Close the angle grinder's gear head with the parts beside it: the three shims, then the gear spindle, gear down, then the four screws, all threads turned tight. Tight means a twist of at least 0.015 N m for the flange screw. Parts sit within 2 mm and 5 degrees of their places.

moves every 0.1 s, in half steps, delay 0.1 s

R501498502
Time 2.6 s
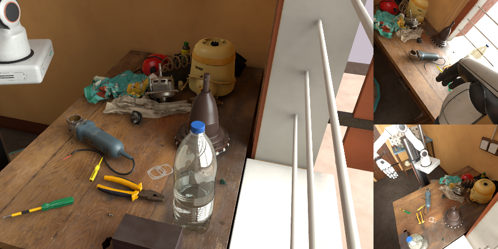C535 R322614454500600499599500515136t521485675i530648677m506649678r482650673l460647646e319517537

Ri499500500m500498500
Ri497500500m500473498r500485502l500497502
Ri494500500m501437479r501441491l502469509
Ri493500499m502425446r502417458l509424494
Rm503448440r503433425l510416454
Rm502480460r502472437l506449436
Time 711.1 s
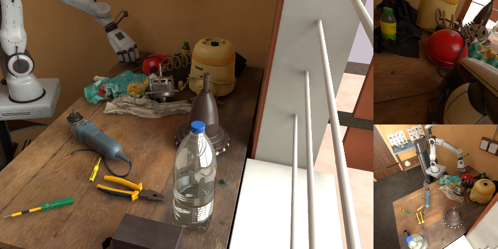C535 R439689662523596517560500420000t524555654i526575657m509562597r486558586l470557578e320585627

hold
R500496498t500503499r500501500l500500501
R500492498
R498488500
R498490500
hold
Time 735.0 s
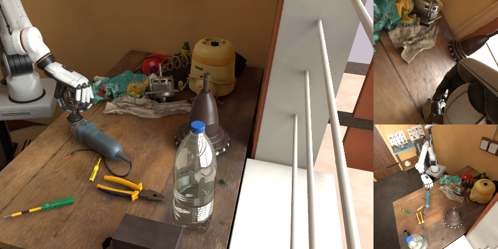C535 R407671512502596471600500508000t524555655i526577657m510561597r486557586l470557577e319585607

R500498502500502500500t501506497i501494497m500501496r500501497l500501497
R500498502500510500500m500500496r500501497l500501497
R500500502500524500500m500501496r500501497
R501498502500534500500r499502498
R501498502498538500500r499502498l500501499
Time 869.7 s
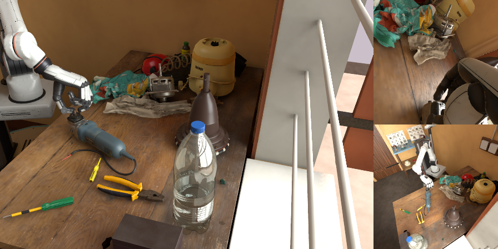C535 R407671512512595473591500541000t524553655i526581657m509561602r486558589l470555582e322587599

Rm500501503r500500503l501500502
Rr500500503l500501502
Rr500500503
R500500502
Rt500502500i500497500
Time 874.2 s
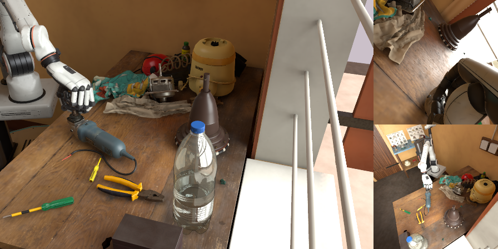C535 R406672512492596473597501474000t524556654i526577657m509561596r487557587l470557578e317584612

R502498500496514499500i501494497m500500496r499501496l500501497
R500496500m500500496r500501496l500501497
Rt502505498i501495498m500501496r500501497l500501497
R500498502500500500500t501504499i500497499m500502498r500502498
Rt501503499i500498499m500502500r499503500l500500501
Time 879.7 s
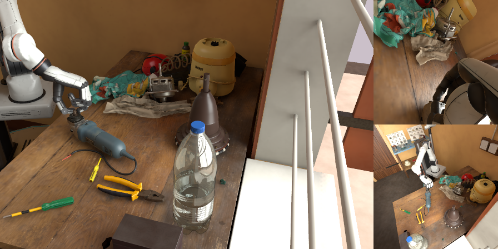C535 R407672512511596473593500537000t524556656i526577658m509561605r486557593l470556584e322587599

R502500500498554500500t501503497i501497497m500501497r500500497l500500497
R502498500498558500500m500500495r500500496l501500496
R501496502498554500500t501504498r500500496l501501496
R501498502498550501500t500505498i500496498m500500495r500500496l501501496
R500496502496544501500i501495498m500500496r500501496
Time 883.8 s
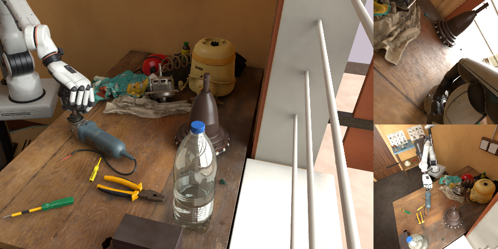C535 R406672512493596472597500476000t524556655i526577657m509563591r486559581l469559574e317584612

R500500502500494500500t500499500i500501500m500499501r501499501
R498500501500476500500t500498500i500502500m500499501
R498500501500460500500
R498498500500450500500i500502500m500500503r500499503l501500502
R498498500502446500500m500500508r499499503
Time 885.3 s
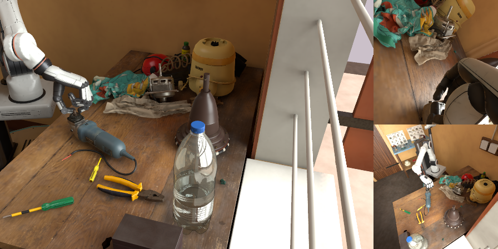C535 R407672512511596473592500539000t524555655i526578657m509561605r486557594l469556585e322587599

R500498502500520500500t500500499i500499499
R501498502500542500500t500502498i500498498m500501499r500500498l501500499
R501498502500554500500t501503497i501497497m500500496r500500496l501500496
R501498502498556501500t501505498i501496498m500499495r500500496
R501498502496552501500m500500495r500500496l501501496
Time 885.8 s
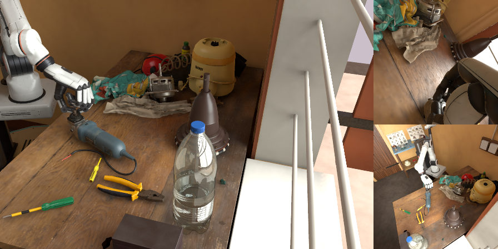C535 R407672512500596472600501502000t524556654i527577656m509561601r486557590l470556581e319585607

R501498502496548499500t501506498i501495498m500500495r500500496l501501496
R500498500498538500500m500500496r500501496
R500498500498520500500m500500496r500501496l500501497
R500498502i500495497m500500496r500501496l500501497
Rt501505497m500500496r500501496l500501497
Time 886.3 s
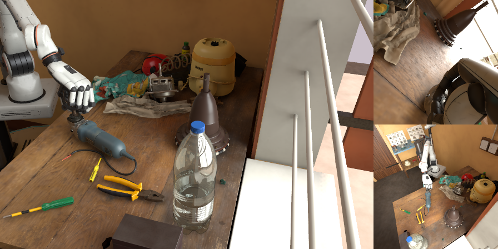C535 R406672512493596473597500475000t524556655i527577657m509562594r486558584l470558576e317584612

Rt501503498i500497498m500501496l500501497
Rt501502499i501498499m500501499l500500499
R500498502500498500500t500501500i501500500m500500502r500500501l500500501
R500498502500490500500t500499500i500501500r500499502l500499502
R498498501500472500500t500498500i500502500
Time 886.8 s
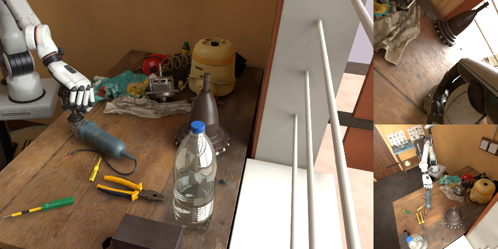C535 R406672512493596472598500478000t524556655i527578657m509562593r486558583l469558575e317584612

R498500501500458500500i499502500r500500501
R498500500500450498500t500498500m500500506r500500504l501500502
R500500500502446499500t500499500m500500508r500499506
R498500500502442500500m499500507r499499506l501497505
R498500500502446500500m499499504r499501505l501497505
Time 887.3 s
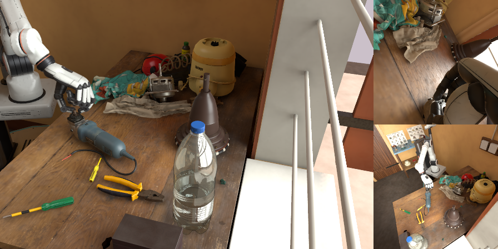C535 R407672512507595471597501525000t524553655i526580657m509561601r486556589l470556578e320586604

R498500500502466499500m500500503r500500503
R500500502504488499500m500501503r500500503l500500502
Rr500500502l500501502
Rm500501502
Rt500502500i500497500l500501502
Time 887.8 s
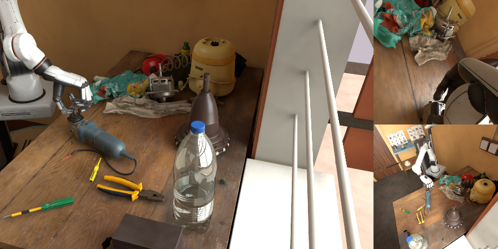C535 R407672512512596474592500540000t524553655i526580657m509562605r486557594l470555584e322587599

Rt500505500i500494500
R498498500500506502500i501494500
R500498500500524502500t500501499i500499499
R502500500498544500500t501502497i501498497m500500498r500500498l501500498
R501500502498554500500t501505496i501496496m500499495r500500496l501501496
R501498502498556500500r500500496
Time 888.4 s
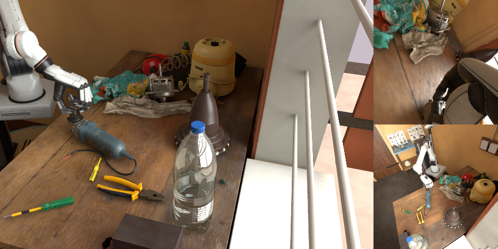C535 R407672512505596472598500518000t524555654i527577656m509562604r486557593l470556583e319585605

R500498502498552500500i501495498m500500495r500500496l501501496
R500498502496550499500m500500495r500500496l501501497
R501498502496538499500t501505498m500500496r500501496l500501497
R501496502498516500500m500500496r500501496l500501497
R500498502498504501500m500500496r500501496l500501497
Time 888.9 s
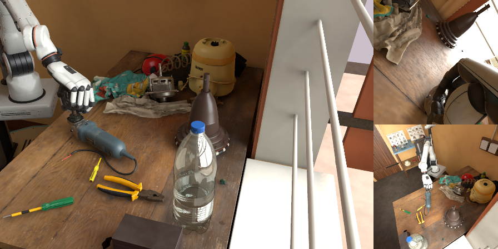C535 R406672512493596473597500475000t524555654i527577657m509561596r486558586l470558577e317584612

R500498502t501506497i500494497m500500496r500501496l500501497
Rm500501496r499501496l500501497
hold
Rm500502498r499502498
Rt501503499i501497499m500501500r500501500
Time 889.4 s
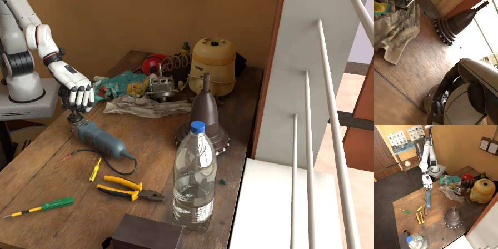C535 R406672512492596472597500475000t524555654i526577657m509563589r486559580l469559573e317584612

R500498500500498500500t500501500i500499500m500499501r500500501l500500501
R498498500500488500500t500499500i500501500
R498500501500472500500t500498500i500502500
R498500501500460498500i500502500
R498500501502450499500t500499500i499503500m500499506r500498504l501498503
R498498501502444499500m500500509r500499506l500499504
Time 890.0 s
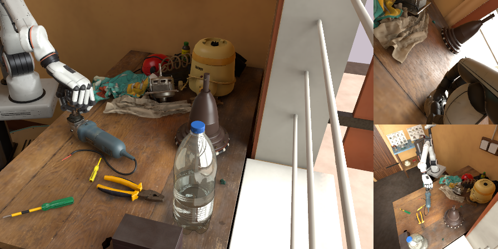C535 R406672512499595470600500498000t524553655i526579657m509562591r486559581l469559574e318585608

R498500500502442500500i500501500m500500508r500499504l501497507
R498500500502444500500m499500503r500500503l500499504
R498500500502464500500m499500503r500500503
R500500500504488501500m500500503r500500503l501500502
Rm500500503r500500503l501500502
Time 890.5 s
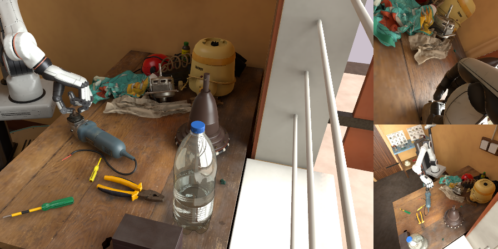C535 R407672512512595472591500541000t524553655i526581657m509561601r486557589l469557581e322587599

Rm500500503r500500503l501500502
Rt500502500i500497500m500501503r500500504l501499503
R500500502500502500500t500505500i500495500
R500500502500506500500i500494500
R500498502500524500500t500500499i500499499
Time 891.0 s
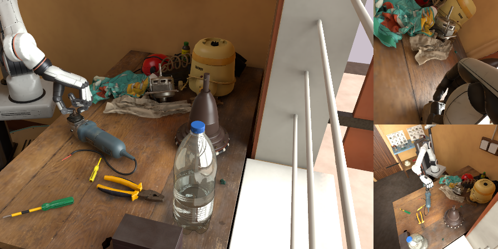C535 R407672512511596473592500540000t524556655i526578657m509562605r486557594l470555585e322587599

R501500502498544500500t501502498i501498497m500500498r500500498l500500498
R501500502498556500500i501498497m500500496r500500496l500500496
R501498502498558500500t501504498i501496498m500500495r500500496l501500496
R500498502498554500500m500500495r500500496l501501496
R500498502498548500500t501505498i501495498m500500496r500500496l501501496
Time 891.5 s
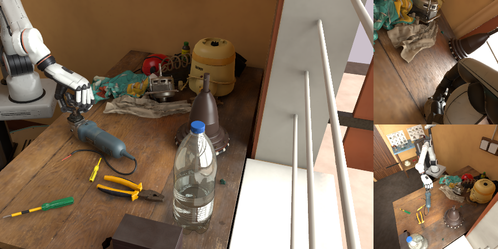C535 R406672512498596472600501496000t524556654i527577656m509562600r486557590l470556581e318585609

R501498502496540499500i501494498m500500496r500501496
Rm500500496r500501496l500501497
R500498502m500500496r500501496l500501497
Ri500496498m500500496r499501496l500501497
Rt501503498i500498498m500501496l500501497
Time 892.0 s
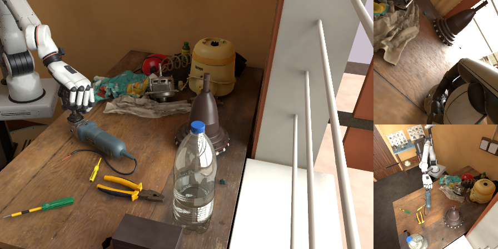C535 R406672512493596472597500474000t524555654i527577657m509562593r486558583l470558575e317584612

Rt501502499i500498499m500501499l500500499
Rt501500500i500499500m500500502r501500501l500500501
R500498502500492500500t500499500i500501500m500499503r501500502
R498498501500474500500t500498500
R498500501500458500500t500498500i501502500
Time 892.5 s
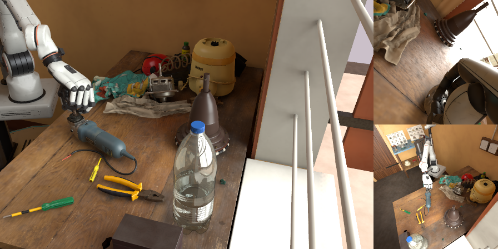C535 R406672512494596472598500480000t524555654i526578657m509562593r487558583l469558575e317584611

R498500501502450500500t500499500i500502500m500500503r500499502l500499502
R500500502502446500500m500500505r499499503l501498504
R498498500502442499500i499501500m500500508r499500505l501498505
R498500500502444499500m499500507r499500505l501499506
R498500500502460499500m499500503r500501505
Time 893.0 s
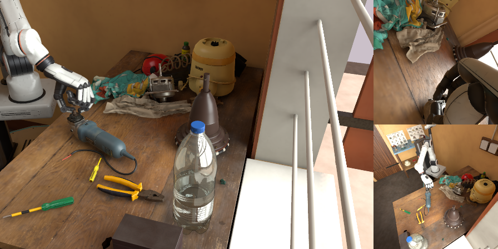C535 R407672512509595471596500529000t524553654i526580657m509562601r486557588l470556580e321586601

Rm500500503r500500503
Rm500500503r500500503l500500502
R500500502502500500500
hold
Rt500501500i500499500
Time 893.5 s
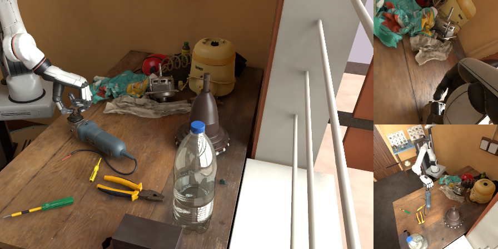C535 R407672512513596473591500541000t524553654i526580657m509561605r486558593l469556584e322587599

Rt500505500i500495500
R500498500500504502500
R500498500500520502500t500499500i500495500
R501498502500538500500t500501498i500499498m500501500
R501498502500550500500t501504497i501497497m500500496r500500497l501500497
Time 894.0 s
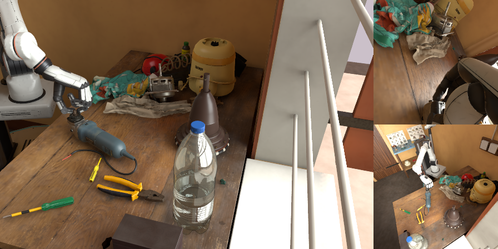C535 R407672512507596472596500527000t524554655i526576657m509561605r486558593l469556585e321586602

R501498502498556500500t501506497i501496497m500500495r500500496l501501496
R501498502496552499500m500500495r500500496
R501498502496548499500m500500495r500500496l501501496
R500498502498540500500t501506498m500500496r500500496
R500496502498520500500m500500496r500501496l501501497
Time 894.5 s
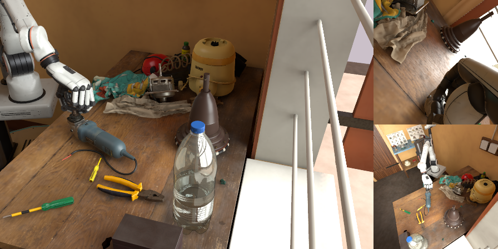C535 R406672512494596473598500480000t524555654i526577656m509562597r486558587l470557578e317584611

Rm500500496r500501496l500501497
R500498502t501506497i501494497m500500496r500501496l500501497
Rm500500496r500501496l500501497
Rt501504498i501496498m500500499r500500499l500500499
Rt500501500i500499500m500500502r500500502l500500501
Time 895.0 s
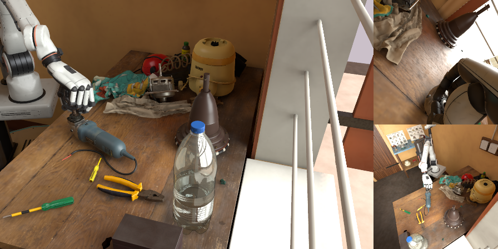C535 R406672512494596472598500479000t524556655i526577657m509562591r486559582l469559574e317584612

R500498502500490500500t500499500i500501500l500499502
R500500502500472500500t500498500i500502500
R498500501500458500500t500498500l501500501
R498500501500450500500i499502500m500500503r500499503l501500502
R498498500502446499500m500500508r500497504l501498504
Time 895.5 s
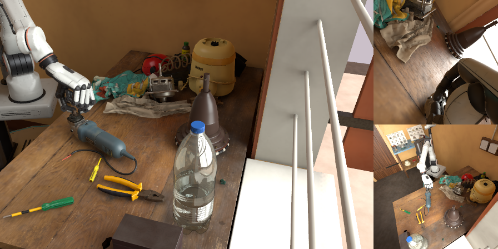C535 R406672512502595470600501507000t524554655i526579657m509562595r486558585l470558577e318585608

R498500500504444499500m500500504r500497505l500498504
R498500500502448500500m500500503r500499504l500498504
R498500500502468500500m500500503l500500502
Rm500499505r500501502l501500503
Rm499500503r500501502
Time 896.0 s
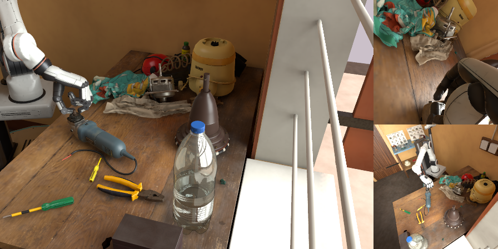C535 R407672512512595473591500542000t524553655i526581657m509561602r486556591l470556582e322587599

R500500502m499501503r499501502l500500502
Rr499501502
hold
Rt500505500i501494500r500500501
R500498502500502500500
R500498502500514500500t500501500i501494500
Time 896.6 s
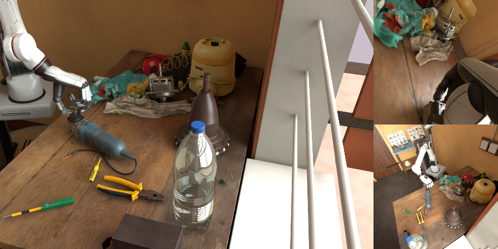C535 R407672512512596474591500541000t524556655i526577658m509562605r486557594l469556584e322587599

R502500500500536500500t500501498i500499498
R502500500498552500500t501504497i500497497m500500497r500501497l501500497
R501498502498556500500m500500495r500500496l501501496
R501496502498554500500t501505498r500500496
R501498502498550501500i501496498m500500495r500500496l501501496
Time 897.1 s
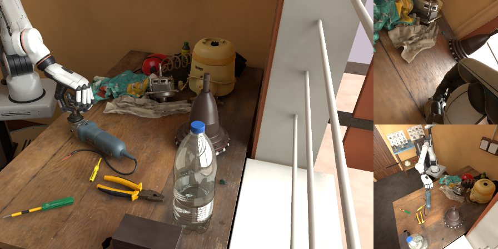C535 R406672512499596472600500498000t524555654i526577657m509562601r486557590l470556581e318585608

R500498500496544501500t501506497i501495497m500500496r500500496
R500498500496524499500m500500496r500501496l500501497
Rm500500496r500501496l500501497
R500498502498500500500t502506497m500500496r500501496l500501497
Rm500500496r500501496l500501497
